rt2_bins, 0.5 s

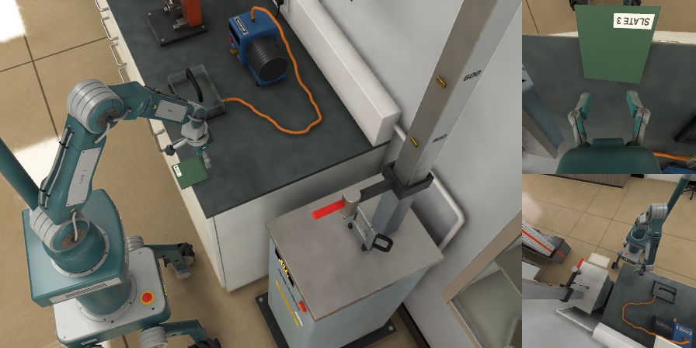R 437 178 42, 5 -15 -99, -20 97 -15, 50. Base. Camera 334 -702 1439, 16 48 -86, 95 -32 0

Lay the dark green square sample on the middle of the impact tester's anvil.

0 103 127 132 67 115 170 73 128 128 128
